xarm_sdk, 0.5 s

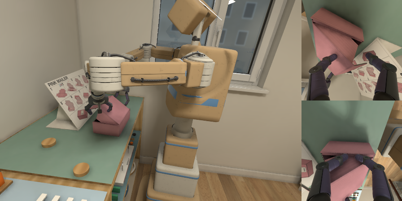R 419 -97 97, 1 24 -97, -100 -2 -1, 16, tips 0 -17 143, 0 16 144. L 465 118 147, 23 -49 -84, 86 50 -6, 74, tips 0 44 146, 0 -46 146. Base. Camera 114 813 530, 11 -92 -37, -99 -15 8
right.set_servo_cartesian([418.7, -97.0, 97.3, -179.3, 13.9, -89.0])
right.set_gripper_position(110)
right.move_thumb(0.0, -17.1, 143.3)
right.move_index(0.0, 15.8, 143.7)
left.set_servo_cartesian([464.7, 117.9, 147.3, -175.9, 32.6, 122.4])
left.set_gripper_position(499)
left.move_thumb(0.0, 44.4, 146.0)
left.move_index(0.0, -46.3, 146.4)
base.move(0.0, 0.0, 0.0)

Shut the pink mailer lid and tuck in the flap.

right.set_servo_cartesian([416.4, -96.7, 90.6, -179.9, 13.8, -88.8])
right.set_gripper_position(177)
right.move_thumb(0.0, -21.4, 146.0)
right.move_index(0.0, 21.1, 145.9)
left.set_servo_cartesian([473.5, 115.2, 159.8, -197.4, 34.8, 98.4])
left.set_gripper_position(436)
left.move_thumb(0.0, 43.6, 146.0)
left.move_index(0.0, -45.7, 146.4)
base.move(0.0, -0.1, 0.0)
